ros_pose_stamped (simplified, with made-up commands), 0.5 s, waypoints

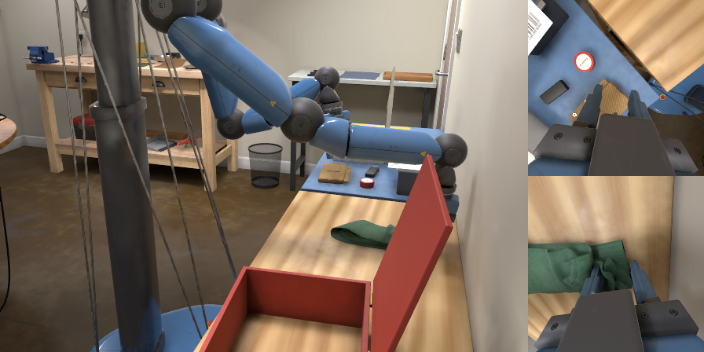R 648 -249 16, -11 3 -99, 95 -29 -11, 45. L 484 150 103, 18 -21 -96, -93 -36 -9, 43. Base. Camera 321 -1274 544, -4 94 -34, 100 4 0
right_pose: {position: {x: 0.6479, y: -0.2486, z: 0.0156}, orientation: {x: -0.802, y: -0.595, z: 0.034, w: 0.046}}
right_gripper: {position: 0.0454}
left_pose: {position: {x: 0.4838, y: 0.1500, z: 0.1025}, orientation: {x: 0.815, y: -0.563, z: 0.132, w: 0.035}}
left_gripper: {position: 0.0434}
base: {forward: 0.0000, left: 0.0000, turn_left: 0.000}

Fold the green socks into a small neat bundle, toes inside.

right_pose: {position: {x: 0.6349, y: -0.2444, z: 0.0134}, orientation: {x: -0.802, y: -0.594, z: 0.036, w: 0.051}}
right_gripper: {position: 0.0189}
left_pose: {position: {x: 0.4841, y: 0.1501, z: 0.1024}, orientation: {x: 0.815, y: -0.563, z: 0.132, w: 0.036}}
base: {forward: 0.0001, left: 0.0001, turn_left: 0.000}
